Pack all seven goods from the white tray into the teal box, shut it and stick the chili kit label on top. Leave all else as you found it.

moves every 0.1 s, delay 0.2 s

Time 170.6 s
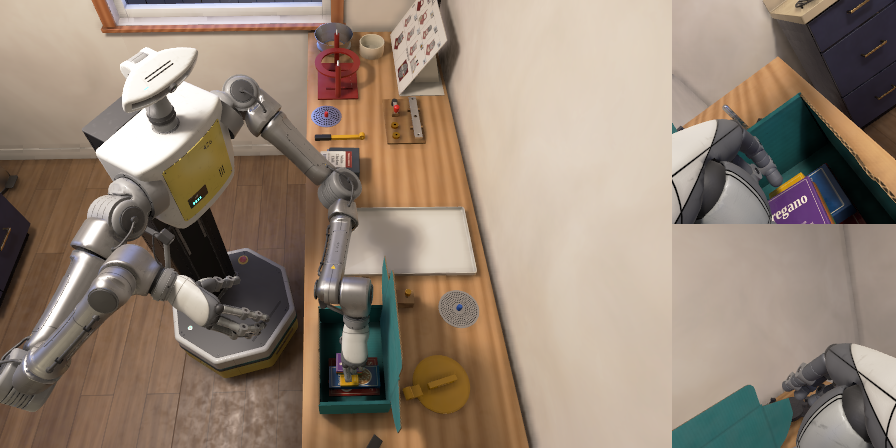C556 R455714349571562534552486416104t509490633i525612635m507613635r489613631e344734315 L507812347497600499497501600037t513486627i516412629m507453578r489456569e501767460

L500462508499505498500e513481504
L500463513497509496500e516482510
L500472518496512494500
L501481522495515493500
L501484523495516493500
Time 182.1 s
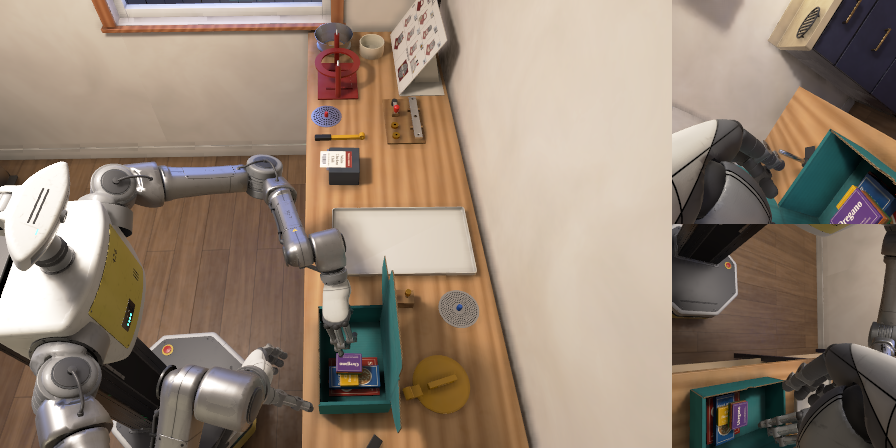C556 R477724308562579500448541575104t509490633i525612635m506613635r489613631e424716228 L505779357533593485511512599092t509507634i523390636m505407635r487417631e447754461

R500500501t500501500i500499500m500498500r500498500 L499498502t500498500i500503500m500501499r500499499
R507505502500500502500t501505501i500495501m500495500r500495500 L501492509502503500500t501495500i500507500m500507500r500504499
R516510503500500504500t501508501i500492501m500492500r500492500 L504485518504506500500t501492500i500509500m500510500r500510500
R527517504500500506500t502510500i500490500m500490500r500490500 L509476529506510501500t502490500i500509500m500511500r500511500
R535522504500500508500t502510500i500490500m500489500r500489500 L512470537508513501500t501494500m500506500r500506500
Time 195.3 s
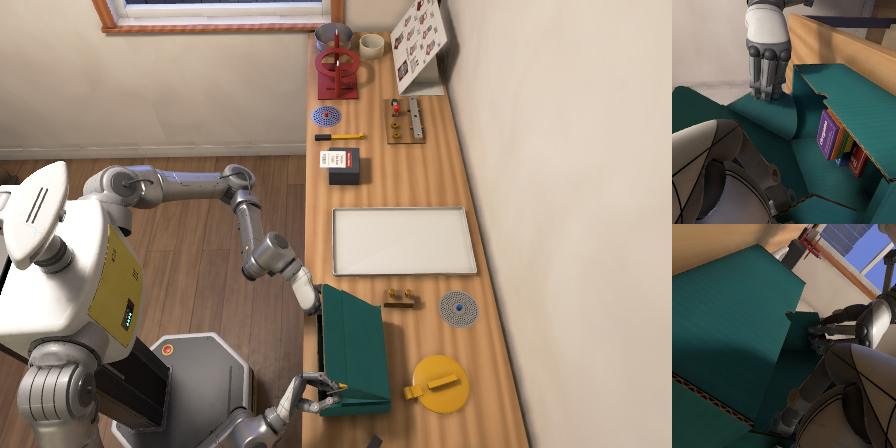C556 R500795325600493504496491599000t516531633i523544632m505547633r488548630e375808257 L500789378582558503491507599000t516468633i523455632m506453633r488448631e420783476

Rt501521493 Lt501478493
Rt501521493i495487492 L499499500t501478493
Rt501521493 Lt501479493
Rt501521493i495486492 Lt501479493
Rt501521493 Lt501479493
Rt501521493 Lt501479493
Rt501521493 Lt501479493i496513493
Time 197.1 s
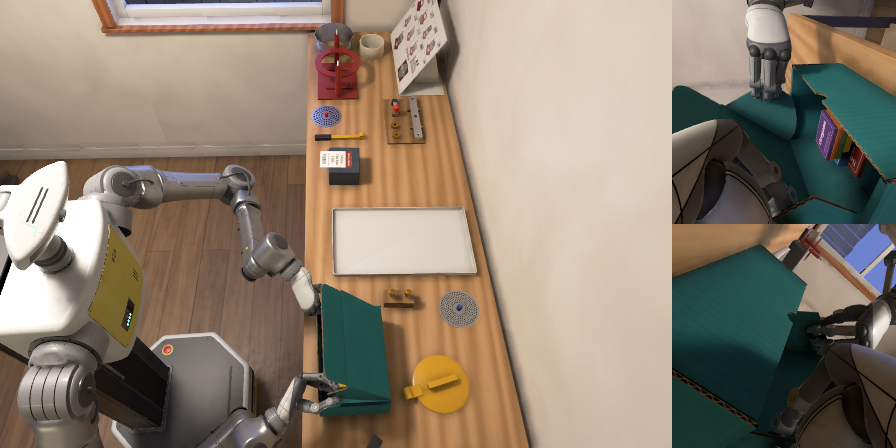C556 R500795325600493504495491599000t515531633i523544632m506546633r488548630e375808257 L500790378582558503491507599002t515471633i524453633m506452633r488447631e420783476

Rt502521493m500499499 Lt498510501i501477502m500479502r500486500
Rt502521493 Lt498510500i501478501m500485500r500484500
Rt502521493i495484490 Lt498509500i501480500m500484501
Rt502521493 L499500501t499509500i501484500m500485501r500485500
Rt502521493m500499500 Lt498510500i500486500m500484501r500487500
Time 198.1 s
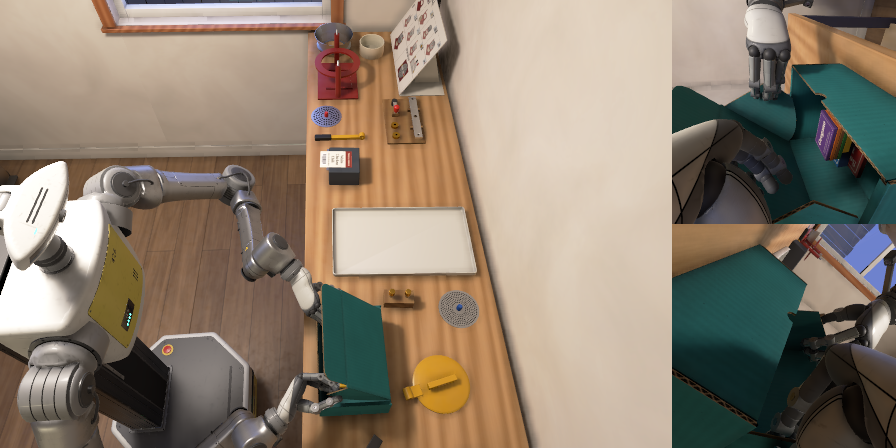C556 R500795325600493504495491599000t515531633i523544632m507547633r488548630e375808257 L500790378582558503491507599071t511497634i525410636m506410635r488410631e420783476

Rt502521493 Lt499504500
Rt502521493
Rt502521493 Lt500498500
Rt502521494i495484490 L499498501
Rt502521494 L493494501t500498500
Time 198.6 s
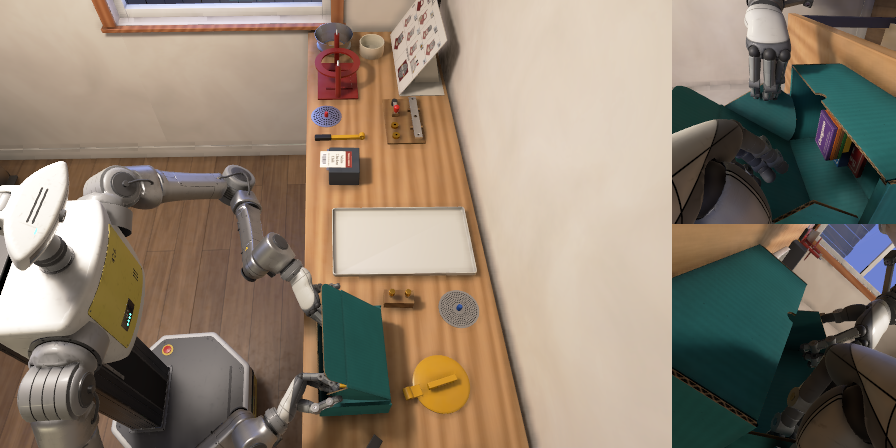C556 R500795325600493504495491599000t515531633i523544632m507547633r488548630e375808257 L500790378582558503491507599096t509509633i525396636m506396635r488396631e420783476

Rt502521494 L485489500t500498500
Rt503521493 L479484502t500497500
Rt503521493 L476479506499498501500
Rt503521493 L480475519496495503500t500497500
Rt503521494 L489474533493492505500
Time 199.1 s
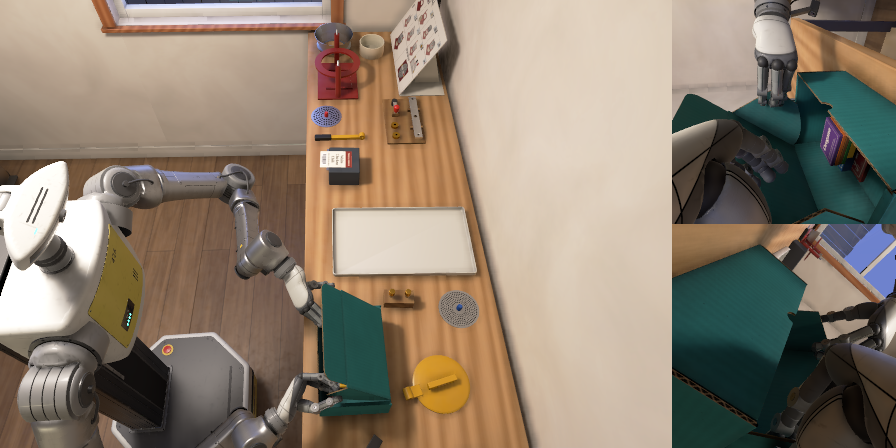C556 R500795325600493504495491599000t515531633i523544632m506547633r488548630e375808257 L495786378582558503491507599092t510505634i525396636m506396635r488396631e420782477

Rt503521494 L497473543491489506500
Rt503521493 L501472546490488507500
L504471540489487507500
L508470531489487507500
L511470519490487507500
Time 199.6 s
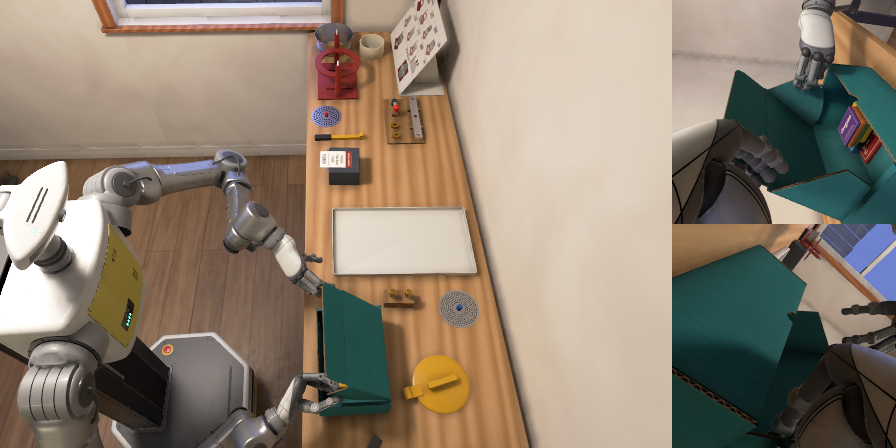C556 R500795325600493504495491599000t515531633i523544632m506547633r488548630e375808257 L489773395575566507475518595089t510502634i525396636m506396635r488396631e414776488

L513470509490486508500
L515470500489486508500
L516470493489486507500
L516471487490487507500
L516473481490487507500
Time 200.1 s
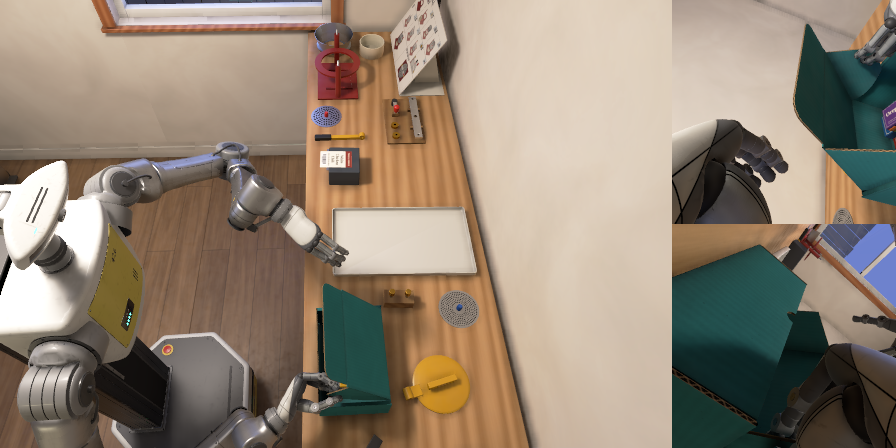C556 R500795325600493504495491599000t515531633i523544632m506547633r488548630e375808257 L495757404562578509449531580089t510502634i525396636m506396635r488396631e420769488

L515477473489487507500
L514482465489487507500
L512487457490487507500
L510491451491488506500
L507495447491489505500
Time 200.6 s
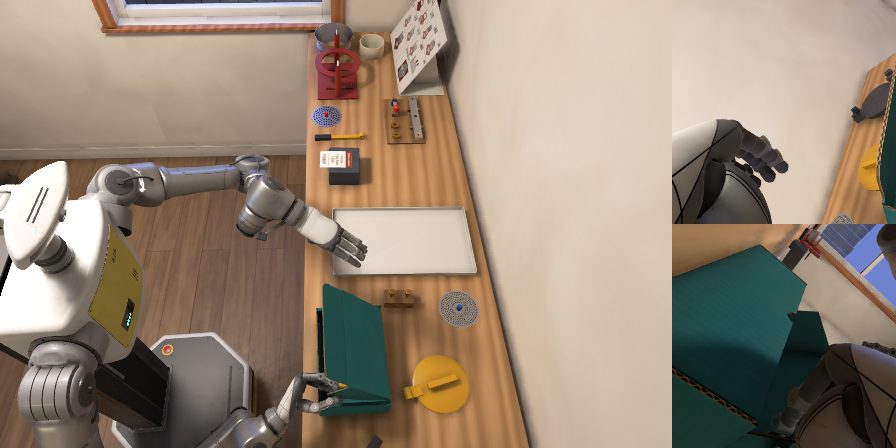C556 R500795325600493504495491599000t515531633i523544632m506547633r488548630e375808257 L504745392548587506427536558089t510502634i525396636m506396635r488396631e438764469

L506497447492490505500
L506499447492491504500
L506499447492491504500
L506499447492491505500e511482457
L506499448492491505500e513468469
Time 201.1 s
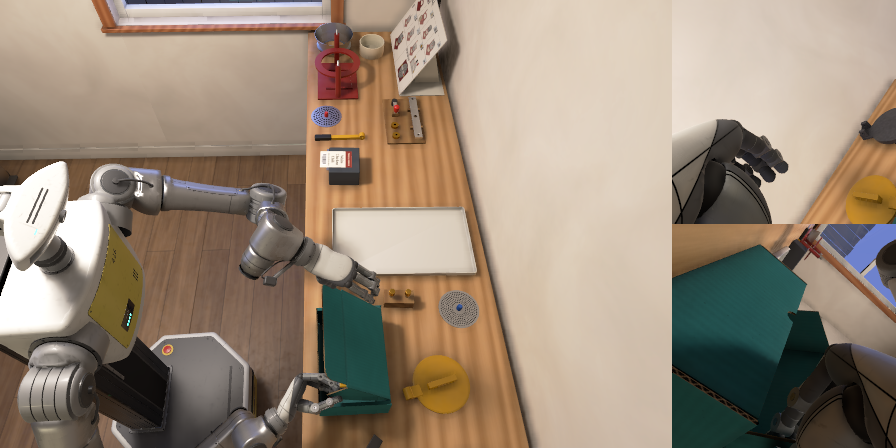C556 R500795325600493504495491599000t515531633i523544632m507547633r488548630e375808257 L508743364537593500413534536089t510502634i525396636m506396635r488396631e450760439

L504503452492491504500e512464477
L500508456492492504500e509467480
L496513469494495502500e505478490
L492518486497498501500e503488501
L492514498e501497506
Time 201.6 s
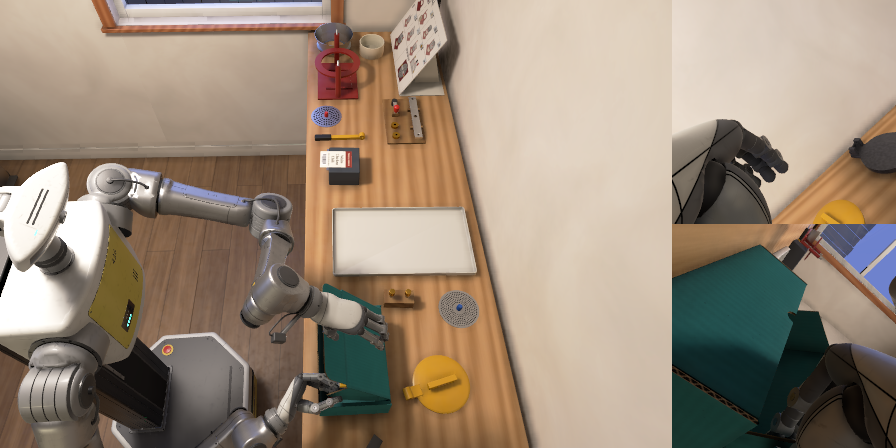C556 R500795325600493504495491599000t515531633i523544632m507547633r488548630e375809257 L511745336528596493406529516089t510502634i525396636m506396635r488396631e456746421

L496506502499500500500e500500503
L498501501
hold
hold
L494503502e501497503
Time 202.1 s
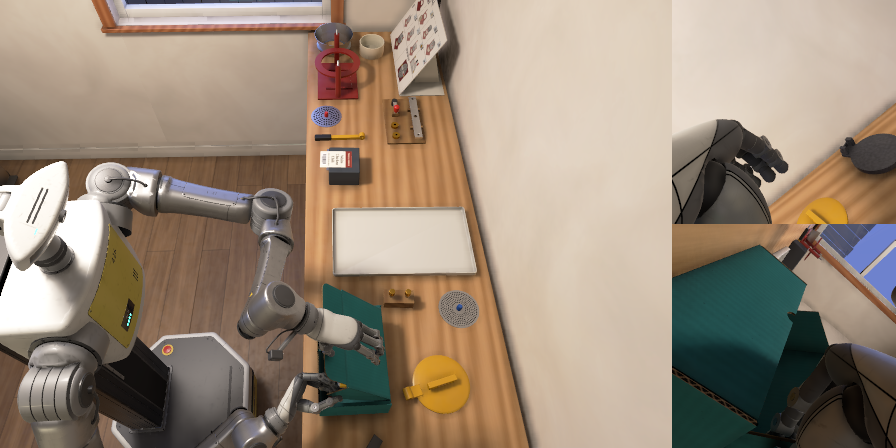C556 R500795325600493504495491599000t515531633i523544632m507547633r488548630e375808257 L508751332528596491405529513089t510502634i525396636m506396635r488396631e457743421

L488509503500501502500e501496509
L484515502500501503500e500500508
L483519501500500504500e499506502
L484523500499500505500
L488526500499500506500t499504499
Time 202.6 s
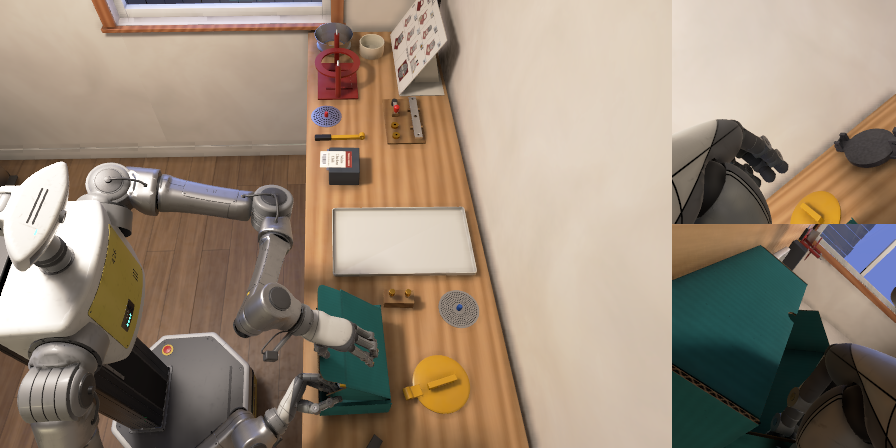C556 R500796325600493504495491599000t515531633i523544632m507547633r488548630e375808257 L505754332526596491405527514087t510499634i525396636m506396635r488396631e457742424

L493526500500500507500
L497525501500500508500
Rt505520494 L499523501499500509500t500503500e499504502
L501522501499500509500e501496504
L504519502499500509500e501495503
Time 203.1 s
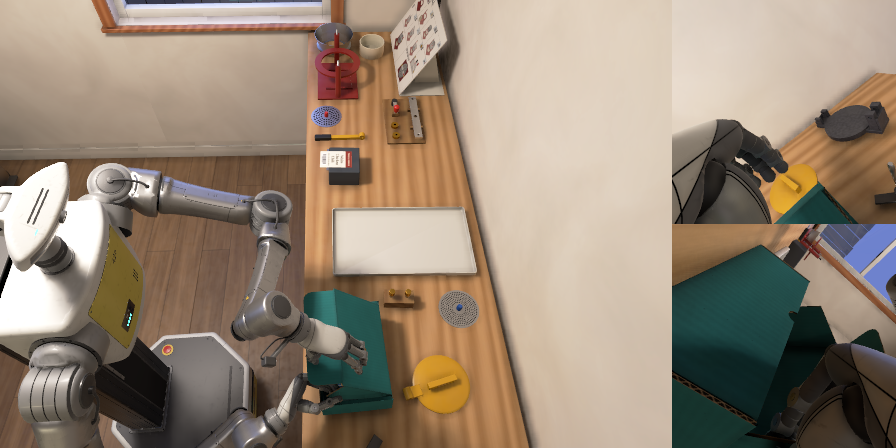C556 R500795325600493504495491599000t515531633i523544632m507547633r488548630e375809257 L500767332514599491402515513088t510501634i525396636m506396635r488396631e455749424

L505516502499500509500t500501500
L507515501499500507500
L510516501500500504500t500499500
Rt505520494i495484490 L510514502500500505500
Rt505520494 L509511502499500507500t501496501
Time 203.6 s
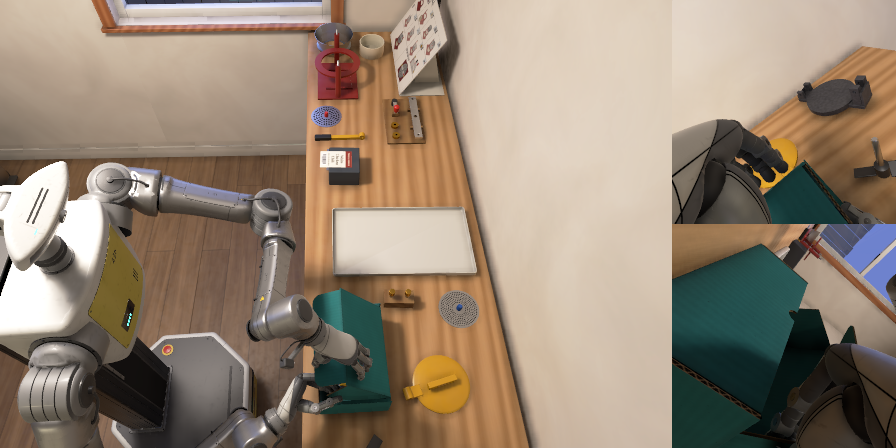C556 R500795325600493504495491599000t515531633i523544632m507547633r488549630e375808257 L502777332496599490401498513092t510505633i525396636m506396635r488396631e456748425

Rt505520494 L506509502499500507500t500495501m500501500r500501500
Rt505520494m499498499r501500500 L503509502499500507500t501489502i500504501m500502500r500505500
Rt505520494 L500507501499500505500t501487502i500506501
Rt505520494 Lt501488502m500504501
Rt505520494 L498505501t501489502m500504501r500501500
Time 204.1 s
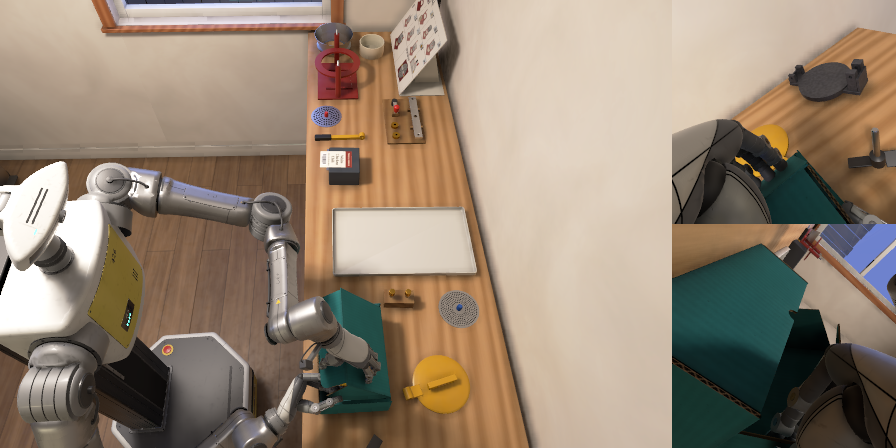C556 R500795325600493504495491599000t515531633i523544632m506547633r489549630e375808257 L506782332484598489402486513097t509507633i525394635m506395635r488398631e455748422

Rt506520494 Lt501490502i499506501
Rt506520494r499501500 L497505501t501490502r500501500
Rt504513497i497489494 Lt501490501
Rt501503500i499497499m500499500r501500500
Rt500499500i500501500m500501500r501500500 Lt501490501
Rr500501500 Lt501490502
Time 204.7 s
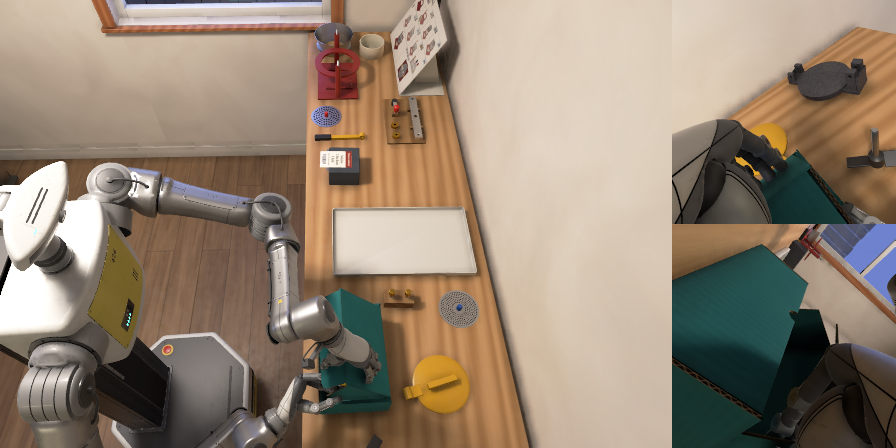C556 R500795325600493504495491599000t515531633i523544632m506547634r489549630e375808257 L506782332484598488402485513094t509505633i525395635m507395635r488400631e455749423

Rt500501499m500502500r500502500 Lt500491502
Rt500501499i501503501m500502500 Lt500491501m500505500
Rt500499499i502509503m500504500r500506501 Lt501491501
Rt499496500i503517502m500511501r500510501 Lt501491501
Rt499492501i503531503m500517502r499522501 Lt500490502m500504501
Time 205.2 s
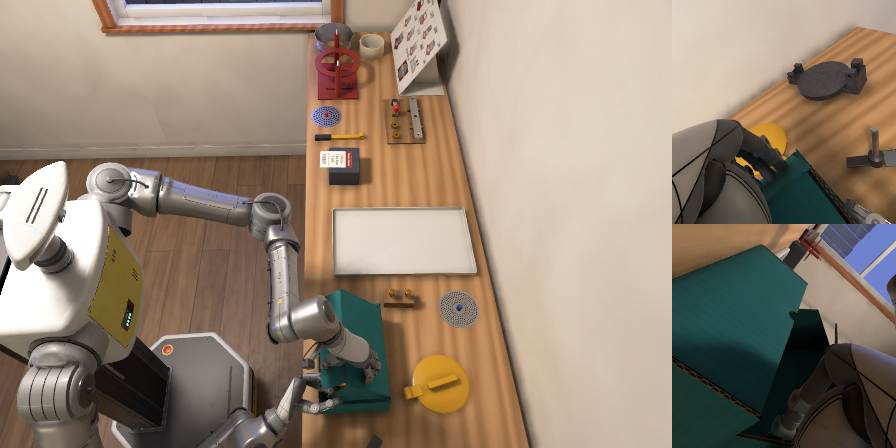C556 R500795325600492504495491599003t515527633i522543631m506549633r490549630e375808257 L506782332484598488402485513094t510505633i525395635m507395635r488400631e455749423

Rm500518501r499527500 Lt501490502
Rt499497501i500516501m501515501r498523500 Lt501490502
Rt500501500r498517499 Lt501490501
Lt501489502
Rt500503500r498506500 Lt501489502
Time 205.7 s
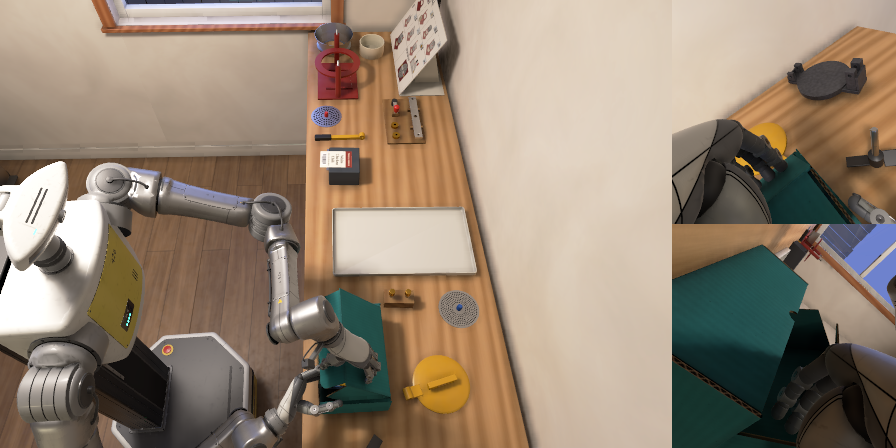C556 R500795325600492505495491599037t514520634i525574635m506571635r489577630e375808257 L506782332484598488402485513095t509506633i525395635m506395635r488400631e455749422

Rt500503500r498505500 Lt501488502i500505501
Rt500503500r498503501 Lt501488502
R496498502t500503500r498502501 Lt501488502
R488499502t500503500r498500501
R479500500t500503500r498499501 Lt501488502
R471500497r498497501 Lt501487502m500503500
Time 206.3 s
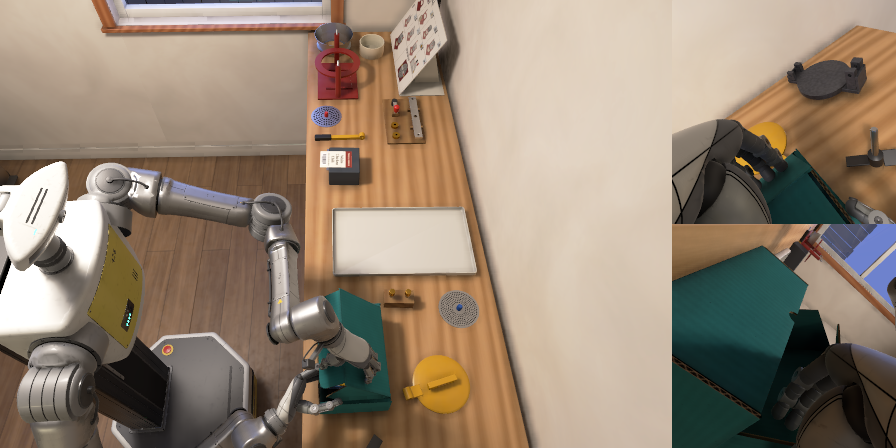C556 R499795325600492504495492600033t514525634i525574635m507573635r488583630e375808257 L506782332483598488402485513096t509508633i525395635m506395635r488400631e455749422

R468500490t500503500i500499500m500499500r500500501
R469501478t501510498i500495499m500497499r501497500
R473502468t501517496i499491498m500495498r501493500
R477502461t500498500i500501500m500501500 Lt501492501m500503501r500501500
R481502461i500504501 Li499504501
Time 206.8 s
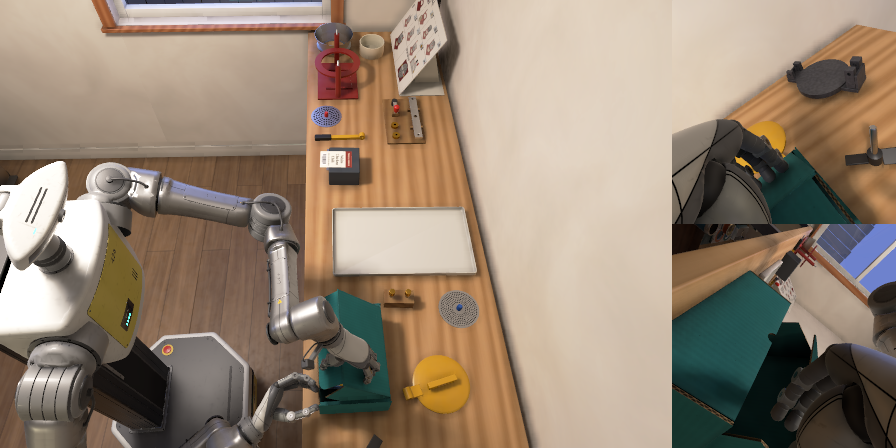C556 R484796318600493504495491599023t516532633i525571634m507572635r488581632e360806253 L505783332483598488402485513091t510504634i525396636m507397635r488400631e455749422

R486501468 Lt500493501r500501500
R491500479t499496501 Lt500493501
R496500490 Lt500493501
R498500498500501500500 Lt500493501
Lt500493501
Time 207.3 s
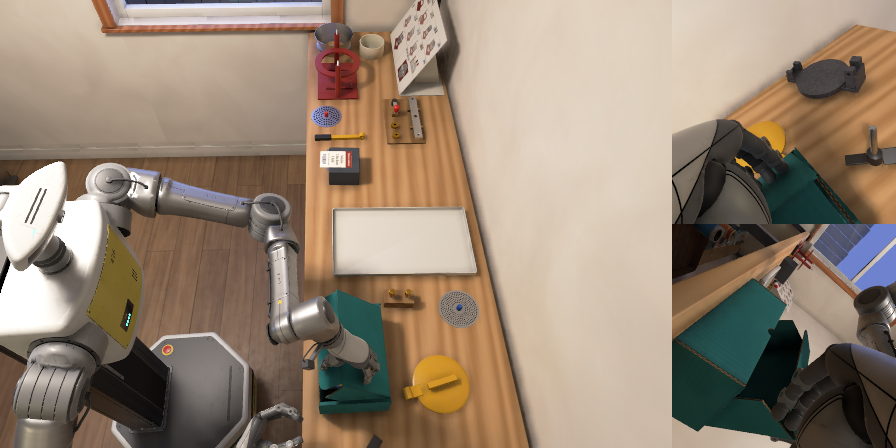C556 R476797302600493505495491599029t515528634i524573635m507573635r488575632e347796243 L505783332483598488402485513089t510503634i525397636m507398635r488401631e455749422

Lt500492501
Lt500492501
Lt500493501
R500500501
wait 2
R500499501 L501502501
